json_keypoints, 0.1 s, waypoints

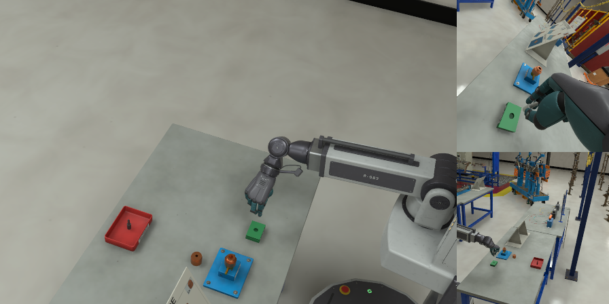R 534 184 946, 0 0 -100, 6 100 0, 6, tips 15 37 121, 23 59 122, 6 57 123, -8 28 65, -17 31 57. Camera 158 1344 2378, 29 -66 -70, -88 -47 8
{"arm": {"points": [534.0, 184.2, 1065.8, 533.6, 170.6, 945.8, 535.2, 196.6, 945.7], "thumb": [15.3, 36.7, 121.4], "index": [23.2, 58.6, 122.1], "middle": [6.2, 57.0, 122.9], "ring": [-7.6, 27.9, 65.4], "little": [-17.0, 30.9, 57.2]}}

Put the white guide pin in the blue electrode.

{"arm": {"points": [531.7, 188.1, 1082.0, 531.1, 177.9, 962.0, 532.5, 197.8, 962.0], "thumb": [16.3, 48.1, 117.3], "index": [22.3, 53.1, 120.5], "middle": [6.2, 50.9, 119.8], "ring": [-7.7, 27.9, 64.5], "little": [-16.5, 30.9, 57.8]}}
